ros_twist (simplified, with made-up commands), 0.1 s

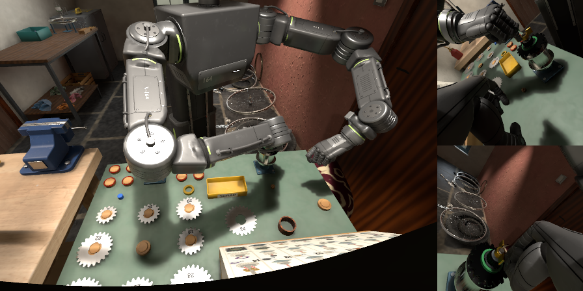R 323 65 953, -18 20 -96, -38 89 26, 0, tips 18 37 68, 14 44 106, 5 36 62, -8 34 55, -19 33 50. L 468 133 929, 0 0 -100, 50 87 0, 19, tips 14 -18 91, 14 -61 92, 5 -36 62, -9 -33 55, -18 -33 50. Base. Camera 637 -396 1404, -60 44 -66, 60 80 0

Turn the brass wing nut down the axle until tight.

right_twist: {linear: {x: -0.070, y: 0.003, z: -0.001}, angular: {x: 0.00, y: 0.00, z: 0.00}}
right_gripper: {position: 0.000}
right_thumb: {thumb_x: 0.000, thumb_y: 0.000, thumb_z: 0.000}
right_index: {index_x: 0.000, index_y: 0.000, index_z: 0.000}
right_middle: {middle_x: 0.000, middle_y: 0.000, middle_z: 0.000}
right_ring: {ring_x: 0.000, ring_y: 0.000, ring_z: 0.000}
right_little: {little_x: 0.000, little_y: 0.000, little_z: 0.000}
left_twist: {linear: {x: 0.000, y: 0.000, z: 0.000}, angular: {x: 0.00, y: 0.00, z: 0.00}}
left_gripper: {position: 0.019}
left_thumb: {thumb_x: 0.000, thumb_y: 0.000, thumb_z: 0.000}
left_index: {index_x: 0.000, index_y: 0.000, index_z: 0.000}
left_middle: {middle_x: 0.000, middle_y: 0.000, middle_z: 0.000}
left_ring: {ring_x: 0.000, ring_y: 0.000, ring_z: 0.000}
left_little: {little_x: 0.000, little_y: 0.000, little_z: 0.000}
cmd_vel: {linear: {x: 0.000, y: 0.000}, angular: {z: 0.00}}
